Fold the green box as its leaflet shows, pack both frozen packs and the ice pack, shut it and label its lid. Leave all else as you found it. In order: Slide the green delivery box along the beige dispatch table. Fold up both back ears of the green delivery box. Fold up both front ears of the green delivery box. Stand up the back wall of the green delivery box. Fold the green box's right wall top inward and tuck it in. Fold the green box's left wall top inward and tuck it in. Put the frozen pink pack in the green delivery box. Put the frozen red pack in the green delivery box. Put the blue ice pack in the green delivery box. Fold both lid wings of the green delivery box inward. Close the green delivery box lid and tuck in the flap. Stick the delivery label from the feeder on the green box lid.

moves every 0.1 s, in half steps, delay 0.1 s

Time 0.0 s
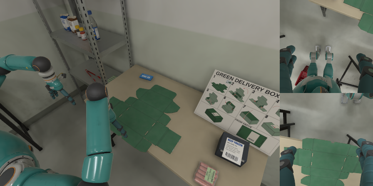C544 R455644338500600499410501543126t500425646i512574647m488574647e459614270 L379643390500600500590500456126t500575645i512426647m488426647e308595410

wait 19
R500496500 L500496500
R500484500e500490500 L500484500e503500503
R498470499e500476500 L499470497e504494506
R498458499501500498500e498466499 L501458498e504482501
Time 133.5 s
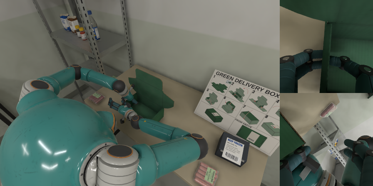C544 R450667402442517580428444459072t500457645i512546647m488546647e541638313 L473689421523592532575504434004t500511628i512490631m488490630e391627432

Rt500481499 L502502501500500500500m500503499
Rt500481498 Lt500496498
Rt500481498
R503520503t500481498 Lt500496498
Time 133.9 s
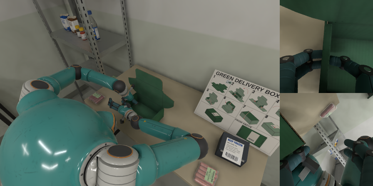C544 R449667402442517580428444459074t500455646i512546647m488546647e541638313 L472689421522592532576505435005t500512629i512490631m488490631e391627431

R504526506
R506530506
R508536507t500480498 Lt500497497
R508538507
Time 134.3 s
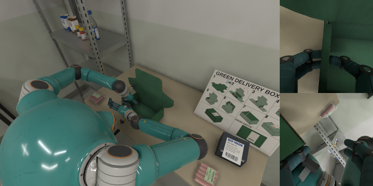C544 R449668402442516580428445459073t500456645i512546647m488546647e541638312 L472689421522592532576505435005t500512629i512489631m488489631e391627431

R509538505t500477497 Lt500497498i500504498
R507538504t500475497
R507538504t500473497
Rt500471497
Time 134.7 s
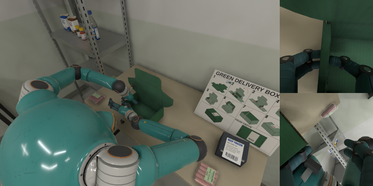C544 R450668403442516580427446458069t500460645i512546647m488546647e541640312 L472689421522592532576505435005t500512629i512489631m488489631e391627431

Rt500469496
Rt500468496
R506528502t500466495 L504500499498502499500t500495497i500507496m500506497
R504510499t500465495 L503500499496504494500t500490494i500511494m500510495
R507494492t500465495 L503498499494504492500t500486490i500514491m500514492
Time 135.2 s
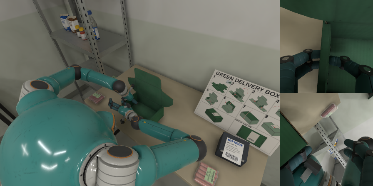C544 R449668403442516580427446458071t500459645i512546647m488546647e541639312 L472689421522592532576504435005t500512629i512489631m488489631e391627432

R517484474492500504500 L502496501
R532482450494498498500t500478495e537456466 L502494501t500485490i500513492
R552484429496498492500t500487496e548446440 L499494502500500500500m500510494
R552488429497498490500t500497498e541450434 L497496503t500482488m500508496
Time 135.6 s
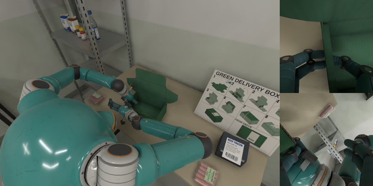C544 R452664397441519579428444459096t500433643i512546647m488546647e546632310 L473688421526592529575500433005t500514630i512489630m488494629e389627432

R526492460t500518504e520474460 Lt500485490i500511494m500510495
Rt500523505e505494487 Lt500488492i500509495m500508496
R497504501500498500500t500520504
Rt500511501
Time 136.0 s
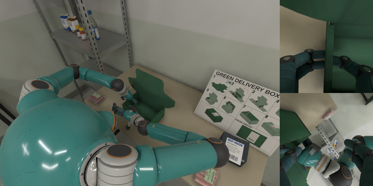C544 R459662388441522578426447459087t500442644i512546647m488546647e551626301 L473688421526592529575500433004t500512630i512491630m488491630e388626432

R501502498
hold
hold
R500504500
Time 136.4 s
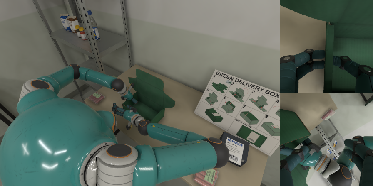C544 R459662388441522578426448458076t500453645i512546647m488546647e551626301 L473688421526592529574500433004t500512630i512491630m488491630e388626432

hold
hold
hold
R520500490503486484500 Lt500493496i500506497m500505498
R540500482505470466500 Lt500499500i500501500m500501500
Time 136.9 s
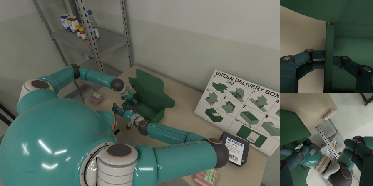C544 R459663388441522578426447458076t500453645i512546647m488546647e551626301 L473688421526592529574500433004t500512630i512491630m488491630e388626432

R549498479505464460500 L499496497t500501500i500499500m500499500
R548498478505462460500 L497492497t500502500i500498500m500497500
R547498480508462458500 L497490497t500503499i500497499m500496500
R547498480508462458500 L497492497t500506499i500493499m500493499
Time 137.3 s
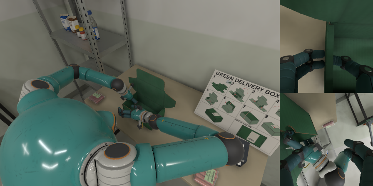C544 R468663383431536563427470438076t500453645i512546647m488546647e556610297 L473687421526592529574500433008t500515631i512490631m488490631e388625432

R547498480505464460500 L497490497t500513499i500485500m500486500
R545498479505464460500 L497488497t500518502i500479503m500479503
R545498479507464460500 L495486496t500518507i500480508m500480508
R545498479507464460500 L493486496t500511506i500486507m500486507
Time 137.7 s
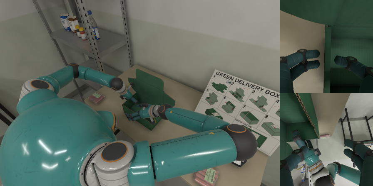C544 R478663378430555546442495419076t500453645i512546647m488546647e557597296 L472684420526592529574500433034t500527630i512476631m488476631e388624432

R544498481506464458500 L494486494t500505504
R542498481506462458500 L494486492499502497500
R539500484506462458500 L494486494
R535500489507464460500 L494486494
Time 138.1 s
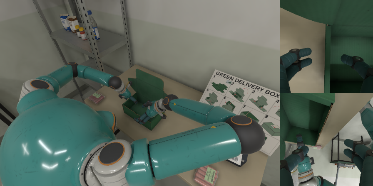C544 R488663373439573531469514406076t500453645i512546647m488546647e557587296 L471681419527592528574499433058t500538637i512462638m488463638e386623433

R532502494507464460500 L496484494
R528502499508464458500 L496484494t500501500
R523504506506466458500 L494484494499500497500
R520504509506466458500 L494484494
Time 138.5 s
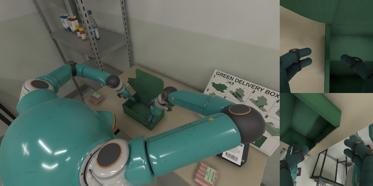C544 R496663371457588522502525403076t500453645i512546647m488546647e555579300 L469678417528592528574498433059t500538637i512462638m488463638e386621433

R520506511508464458500 L494484494
R520506511508464458500 L493482496
R520506509508466458500 L493480496
R518506510508466458500 L493480496497502501500
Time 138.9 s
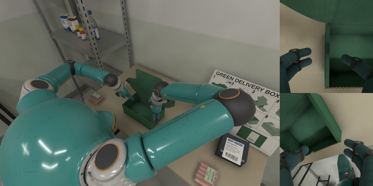C544 R501665373481596518535524409076t500453645i512546647m488546647e551573308 L468674416529592528574497433059t500539637i512462638m488463638e384619434

R518508510508464458500 L492478497496502501500
R520508509508464458500 L492476499495500503500
R520508509508466458500 L493476502494500504500
R518506508507468460500 L495476503494500506500
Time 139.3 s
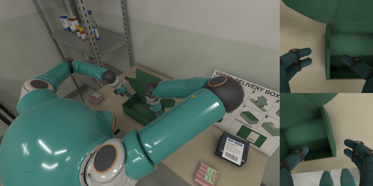C544 R506666376506597523564514424076t500453645i512546647m488546647e546570315 L466669416528593525573496432059t500539637i512462638m488463638e383616435

R511504504505480474500 L497486503
hold
L500500500
R500500500
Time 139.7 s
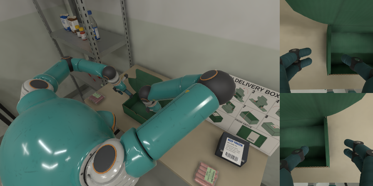C544 R509667377520594528576503436076t500453645i512546647m488546647e544569320 L465666416526594523573496432059t500539637i512462638m488463638e383614435

hold
Rt500496502i500505501m500504501
Rt500487503i500514502m500513502
Rt500479501i500521501m500518501
Rt500481499i500519499m500519499
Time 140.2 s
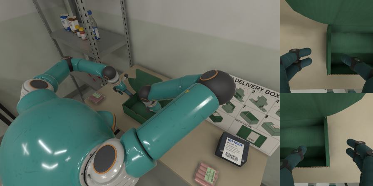C544 R509667377520594528576503435094t500444648i512555648m488555649e544569320 L465666416526594523573496432059t500539637i512462638m488463638e383614435

Rt500484497i500515498m500516498
hold
Rt500496499
hold
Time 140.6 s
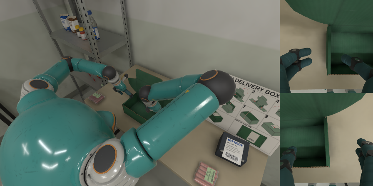C544 R509667377520594528576503435126t500425645i512574647m488574647e544569320 L465666416526594523573496432059t500539637i512462638m488463638e383614435

R504502493t500505500i500496500m500496500 L495500503500496500500t500502503i500496505m500496505
R531504458497498501500i500495500m500495500e519492456 L468500512497474501500t500510508i500490508m500491508
R561504419496496501500t500504500i500496500e537490409 L437500525496452501500t500518507i500485506m500480507
R571504402495496503500t500503501i500498500m500498500e542494383 L423500529494440500500t500524505i500478504m500480504
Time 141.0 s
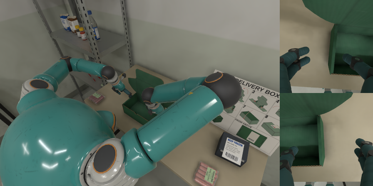C544 R516667368519594527577502436123t500430646i512569647m488569647e548568310 L458666419521594525585495447080t500549644i512452645m488452646e378613435

R573508398495498503500t500511503i500492502m500492502e534498374 L420500530493438502500t500520502m500480501
R572506400495498503500t500503501i500497501m500498501e524502367 L421500532495438503500t500512500i500486500
R571504402495496503500t500508502i500493502m500493502e513512357 L421498532495438503500t500505500
R572508400495496503500t500494498i500504499m500504499e501524353 L420502530493440502500t500502500
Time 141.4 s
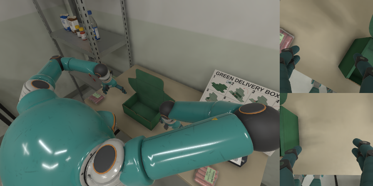C544 R530669349517596524578502438112t500436648i512565648m488565648e553567288 L443666425509596528599495485118t500569646i512434647m488433647e369611434

R574504400496498501500m500504498e488526348 L423498533495440503500t500501500
R575508399493498502500i500505498e473528356 L422504531495440503500
R576502401494498500500e460524370 L423496535496438501500
R575506399494498500500 L421500534493438502500
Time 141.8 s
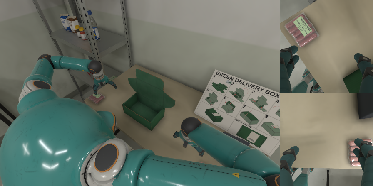C544 R546670327514597522580502439120t500431646i512568647m488568647e550573256 L426666432497597525595496531121t500570646i512432647m488432647e356607431

R573506398493496502500 L421502532493440502500
R574506400495496503500 L421500532495440503500
R568506407496496501500 L426500532495444503500
R541502442 L455500521497464501500
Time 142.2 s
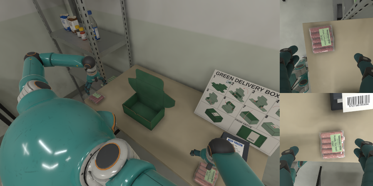C544 R561671306512598518581501441122t500430646i512568647m488569646e539577233 L408666439486598516572499570121t500570646i512432647m488432647e344599426

R515500482 L485500508
hold
R501500503498500499500
hold
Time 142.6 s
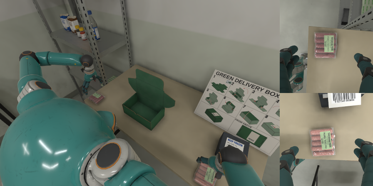C544 R565671301512598517581500442122t500430646i512568647m488569646e535577229 L405666441484598513564500577121t500570646i512432647m488432647e340596423

hold
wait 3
R499500502
hold
hold
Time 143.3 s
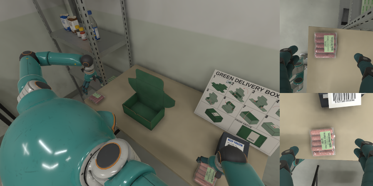C544 R565671301513598517581500442122t500430646i512568647m488569646e536577229 L405666440484598513564500577121t500570646i512432647m488432647e341596424

hold
R491536501500502500500t500505500i500495500m500495500
R482570504500504500500
R482582504500504500500t500505500i500495500m500495500
R486574504500504500500i500495500m500495500
